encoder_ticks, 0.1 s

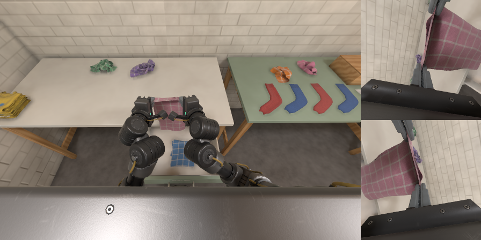R joints 17 1 -59 126 65 -60 -116, 512 -5 1079, 88 34 -34, 36 0 93, 2. L joints 6 -7 -39 136 72 -58 -145, 510 125 1078, 93 -11 -36, -36 0 -93, 2. Torso joints 845. Base. Head 0 57. Camera 119 1 1527, 54 0 -84, 0 -100 0
2239,2055,1382,3487,2789,1365,731,2,2122,1969,1609,3596,2869,1388,396,2,845,0,0,2048,2049,2699

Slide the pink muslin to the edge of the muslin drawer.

2264,2041,1384,3470,2776,1357,747,0,2159,1969,1619,3599,2921,1379,348,1,845,0,0,2048,2050,2699
